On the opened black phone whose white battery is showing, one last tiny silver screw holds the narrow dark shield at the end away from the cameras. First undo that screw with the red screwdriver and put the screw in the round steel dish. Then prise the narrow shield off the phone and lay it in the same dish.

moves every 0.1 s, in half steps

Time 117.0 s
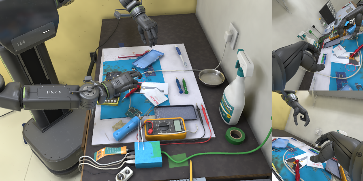C544 R489652419543568559575437518045t512512605i520569606m505571606r492534555l482533550e383618376 L507635458515597479442526577033t513484604i520438606m505439605r492467555l482467550e476595560

R507496507503550516500t500503500i500495500m500489500
R505498505503548518500t500503500i500494500m500494500
R503502506502548522500t500501499i500498499m500499499
R501504506502546524500t501507498i500495499m500498499r500500499l500500499
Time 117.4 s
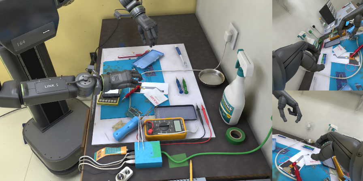C544 R491652419552572546583445492027t512520605i520559605m505559605r492534555l482533550e381618375 L507636458515597479442526577033t513484604i520438606m505439605r492467555l482467550e476595560

R499506506501546526500t500502500i500499500r500500501l500499500
R497510507499544529500t500506499i500497500m500495499r500500499l500500499
R495512505496542531500t501510497i499495499m500494498r500500497l500500498
R493514505494540534500t500498500i500500501m500501500r500500501l500500501
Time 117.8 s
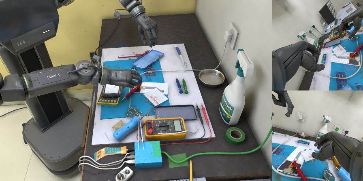C544 R492654420550580533586458471017t513526603i520556605m505555604r492534554l482533549e384615376 L507636458516597479442526577033t513484604i520438606m505439605r492467555l482467550e476595560

R489514508494538536500i500502500m500503501r500500501l500500501
R487516508492538536500
R485518507491536538500i500501500m500501501e547462534
R483520507489534539500e550464540
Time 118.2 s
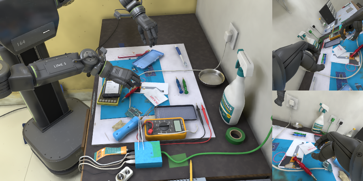C544 R490657421539590521585474454023t513522604i520558605m505558605r492534555l482533550e391609380 L507635458516597479442526577033t513484604i520438606m505439605r492467555l482467550e476595560

R481520508489532541500e551464544
R479520508487530541500 Le502504498
R477518510486528543500
R477518508485526541500
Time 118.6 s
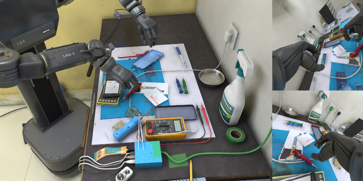C544 R487661421521597510580489441024t513521604i520558605m505558605r492534555l482533550e398604387 L507636458515597479442526577033t513484604i520438606m505439605r492467555l482467550e476595560

R479514508486522537500
R483510507487516529500
R487506504490510522500e519510527
R491504504493506516500e511516518
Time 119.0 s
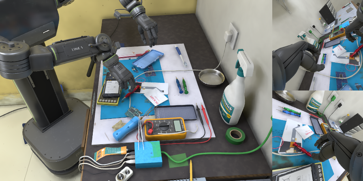C544 R484663422504600502575498434024t513521604i520558605m505558605r492534555l482533550e403603393 L507636458516597479442526577033t513484604i520438606m505439605r492467555l482467550e476595560

hold
hold
hold
hold
hold
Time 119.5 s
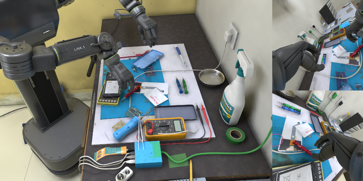C544 R483663422500600500574500433024t513521604i520558605m505558605r492534555l482533550e404605394 L507635458516597479442526577033t513484604i520438606m505439605r492467555l482467550e476595560

hold
R498500498
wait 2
R498508498
R496520501500498500500
R496536501500496500500e496534501
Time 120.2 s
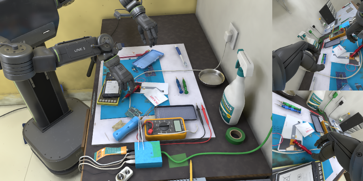C544 R483665422500600500574500433024t513521604i520558605m505558605r492534555l482533550e404606394 L507635458516597479442526577033t513484604i520438606m505439605r492467555l482467550e476595560

R496548501500494500500e496548503
R498548500e495552505
R498540500e497540507
R498528500e499528506
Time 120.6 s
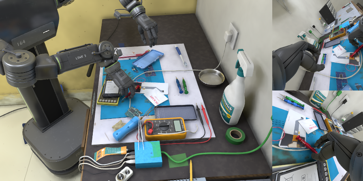C544 R483672422499600500576501435024t513521604i520558605m505558605r492534555l482533550e404612395 L507635458516597479442526577033t513484604i520438606m505439605r492467555l482467550e476595560

R498518500500500498500e499524504
hold
hold
R496500501
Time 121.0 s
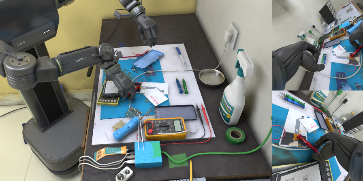C544 R483674422500600500576500435024t513521604i520558605m505557605r492534555l482533550e403615395 L507635458516597479442526577033t513484604i520438606m505439605r492467555l482467550e476595560

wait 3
Rt500504500i500495500m500495500
hold
Rt500504500i500495500
Rt500503501i500494500m500499500
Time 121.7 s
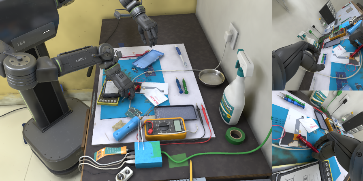C544 R483674422500600500576500435017t513525604i520553605m506557606r492534555l482533550e403615395 L507636458516597479442526577033t513484604i520438606m505439605r492467555l482467550e476595560

Rt500503500i500495500
Rt500504500i500494500
Rt500505500
Rt500503499i500497499m500497499
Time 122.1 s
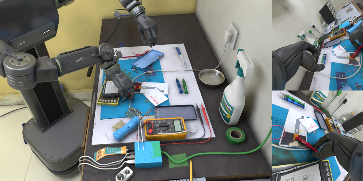C544 R483674422500600500576500435013t513527605i520549606m506557606r492534555l482533550e403615395 L507635458516597479442526577033t513484604i520438606m505439605r492467555l482467550e476595560

Rt501510497i499493497m499493498r500500499l500500499
Rt502517494i498489496m499489496r500500497l501500498
Rt502518493i498488495m499490496
Rl501500498
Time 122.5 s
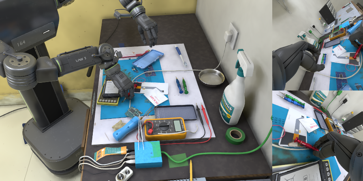C544 R483674422500600500576500435007t512531604i521549606m505552604r492534553l482533548e403615395 L507636458516597479442526577033t513484604i520438606m505439605r492467555l482467550e476595560

Ri497488496r500500498l501500498
Rr500500498
Rr500500498l500500498
hold
